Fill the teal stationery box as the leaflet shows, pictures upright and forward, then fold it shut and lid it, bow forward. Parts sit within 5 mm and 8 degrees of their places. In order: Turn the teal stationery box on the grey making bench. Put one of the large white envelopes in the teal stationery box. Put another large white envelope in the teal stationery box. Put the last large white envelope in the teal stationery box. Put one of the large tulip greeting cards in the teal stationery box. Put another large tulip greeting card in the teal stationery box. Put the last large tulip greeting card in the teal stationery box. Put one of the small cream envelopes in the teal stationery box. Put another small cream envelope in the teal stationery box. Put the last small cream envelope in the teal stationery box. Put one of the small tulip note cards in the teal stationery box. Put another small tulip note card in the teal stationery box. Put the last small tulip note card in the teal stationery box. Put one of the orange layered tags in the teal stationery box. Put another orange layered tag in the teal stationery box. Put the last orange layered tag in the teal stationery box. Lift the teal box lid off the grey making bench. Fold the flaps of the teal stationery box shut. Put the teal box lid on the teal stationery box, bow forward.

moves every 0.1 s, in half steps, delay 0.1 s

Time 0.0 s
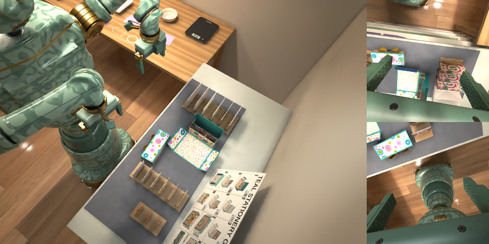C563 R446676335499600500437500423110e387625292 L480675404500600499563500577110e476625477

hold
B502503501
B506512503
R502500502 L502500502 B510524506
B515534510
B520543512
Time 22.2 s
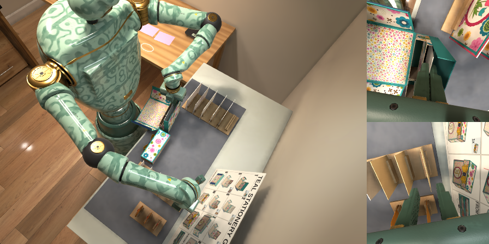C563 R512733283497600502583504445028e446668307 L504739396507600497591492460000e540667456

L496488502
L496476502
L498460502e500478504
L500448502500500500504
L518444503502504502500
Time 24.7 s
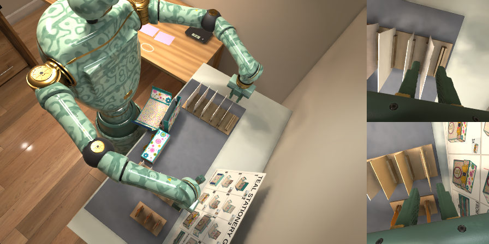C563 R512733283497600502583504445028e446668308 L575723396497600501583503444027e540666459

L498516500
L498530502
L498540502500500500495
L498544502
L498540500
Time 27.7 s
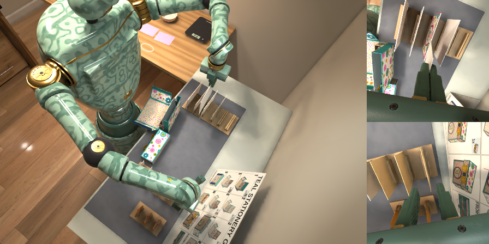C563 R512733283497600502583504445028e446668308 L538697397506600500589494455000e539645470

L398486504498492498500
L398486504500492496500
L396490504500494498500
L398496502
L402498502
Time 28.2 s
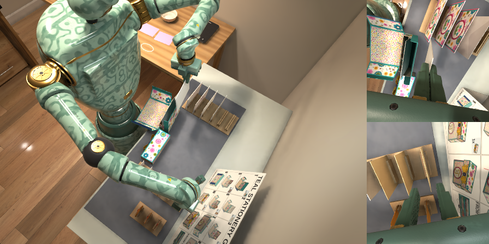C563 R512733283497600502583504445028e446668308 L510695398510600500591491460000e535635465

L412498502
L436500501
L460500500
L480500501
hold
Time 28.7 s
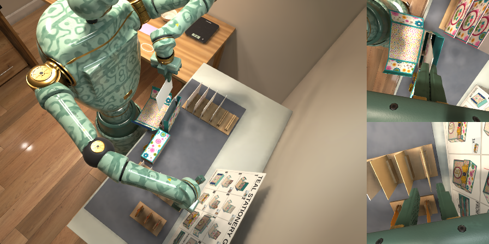C563 R512733283497600502583504445028e446668308 L496695399509600500591491461000e532630458

hold
hold
L500510500
L500526500
L500546502
L500562502
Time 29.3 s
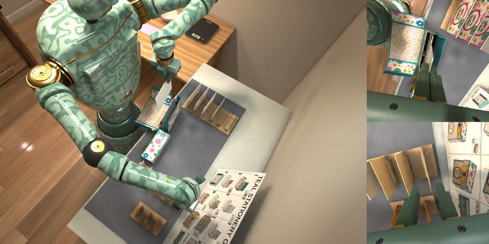C563 R512733283497600502583504445028e446668308 L496701399509600500591492460000e534634456

L502570502
L502570502
L510552498
L518532495e510538502
L526514489
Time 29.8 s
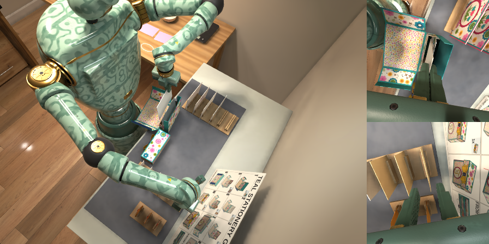C563 R512733282497600502583503445028e446668308 L498716398509600500591492460000e538646454

L531504487
L529500487
L522502491
L510508494
L500516498
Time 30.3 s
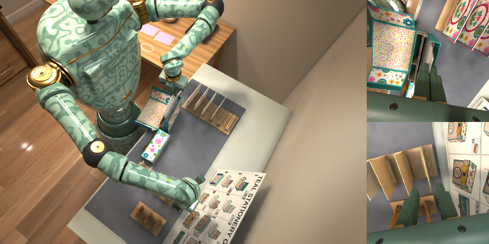C563 R512733283497600502583504445028e446668307 L505718395509600500591492460000e538649456

L496520500
L494520500
L496526500496500502500
L496536504
L498544506496500502500
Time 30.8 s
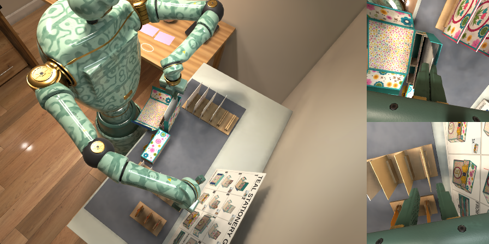C563 R512733282497600502583504445028e446668307 L504724395508600498591492460000e539654455

L498548504496500502500
L498548504
L498544502
L498532500
L498520502
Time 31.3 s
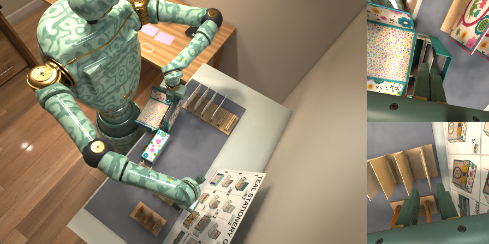C563 R512733283497600502583504445028e446668307 L504737396507600497592492460000e540664455

hold
hold
L500500500
hold
L498500500500500500510
L496498502500500500507
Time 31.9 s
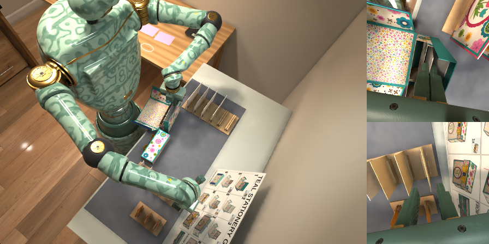C563 R512733282497600502583504445028e446668307 L504739396507600497591492460000e540665455

L496496502
L496488502
L496476502
L498458502
L502444502500502500505
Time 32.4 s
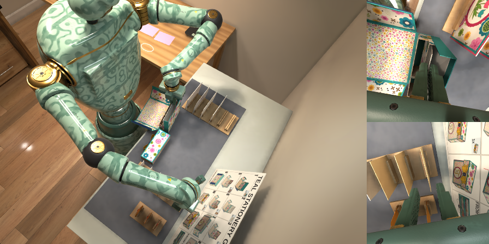C563 R512733282497600502583504445028e446668307 L503734396507600497591492460004e540661456

L520444505502506502500
L544452508504510506504
L572470509504514508500
L592490508504518508505
L598498510506518508500
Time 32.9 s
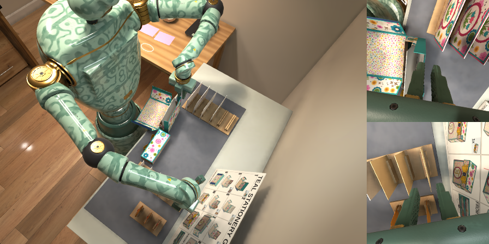C563 R512733283497600502583503445028e446668307 L518723398501600498587498450017e541657467

L598498510506514506504
L600498510502508504500
L600500510500504500503
L600502512
L600500512500500498503
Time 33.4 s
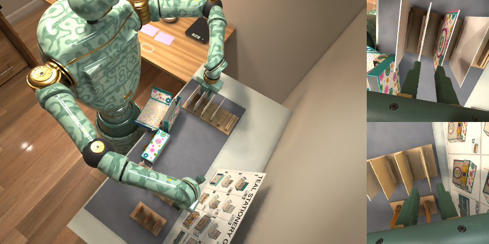C563 R512733283497600502583503445028e446668307 L546723401497600501583503444024e541660473

L594500510
L582500507
L558500504
L536500503
L516500503
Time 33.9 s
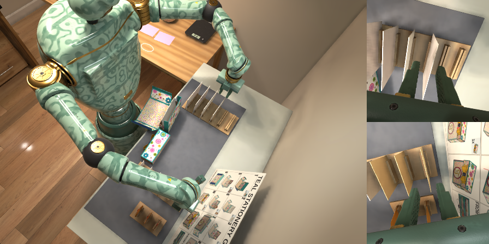C563 R512733282497600502583504445028e446668307 L565723403497600501583503444027e541662470

hold
hold
hold
hold
L500506500
L500516500
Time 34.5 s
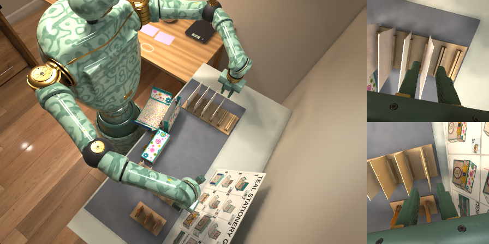C563 R512733283497600502583504445028e446668307 L566723403498600501583502444027e541663470

L498530500502500500500
L498542500502498500495
L498546500
L498540502
L498530502
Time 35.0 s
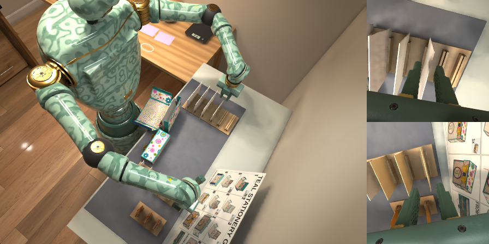C563 R512733283497600502583504445028e446668307 L566734403497600502583503445022e541668469

L498522500
L498510500
L498502500500500500497
hold
L498498502500500500481
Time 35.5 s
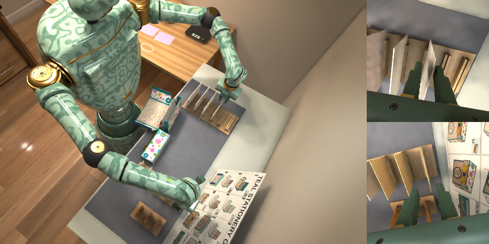C563 R512733282497600502583504445028e446668307 L565738403497600502583503445019e541670469

hold
hold
hold
L500486500
L500472500
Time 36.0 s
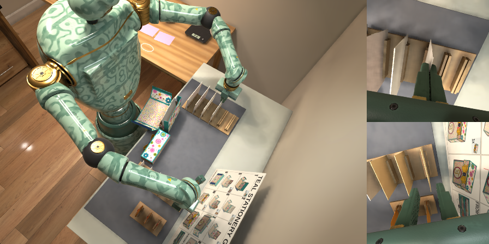C563 R512733282497600502583504445028e446668307 L565737403497600502583503445000e541670469

L500456500
L502442500
L502422500
L500406498
L494400498
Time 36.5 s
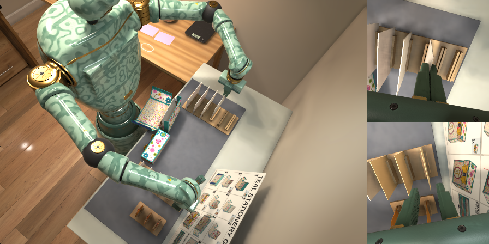C563 R512733283497600502583504445028e446668307 L566716402498600501583503445000e541661470

L480402497500500500500
L448426496500496496500
L418452497498490494500
L404468496498488494500
L400476496500488494500
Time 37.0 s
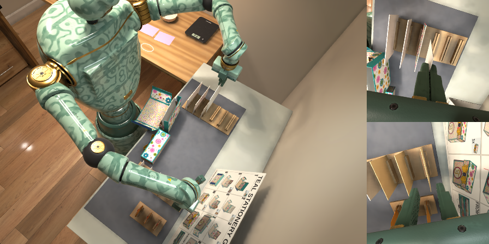C563 R512733283497600502583504445028e446668307 L550700401502600500586498450000e539649474

L398480496500488494500
L396480494498488494500
L396482496498490496500
L394484496500490496500
L394488494
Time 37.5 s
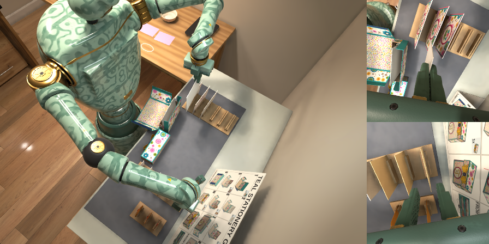C563 R512733283497600502583504445028e446668307 L522695400509600500591492459000e536638471

L394494494500498500500
L400498496
L410498496
L434500495
L460500496
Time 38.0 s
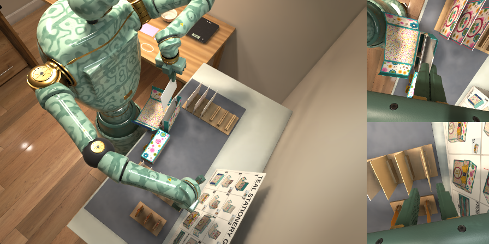C563 R512733283497600502583504445028e446668307 L498695399510600500591491460000e532629459

L480500499
hold
L498500502500500502500
hold
L500500500
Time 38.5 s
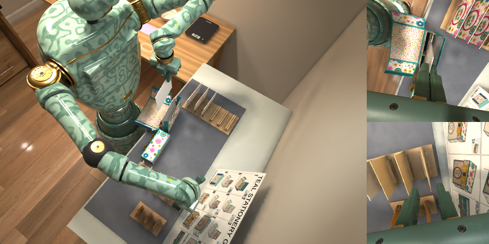C563 R512733283497600502583504445028e446668307 L495695399509600500591492460000e532629458

L500510500
L500524500
L500544502
L500562502
L500570502
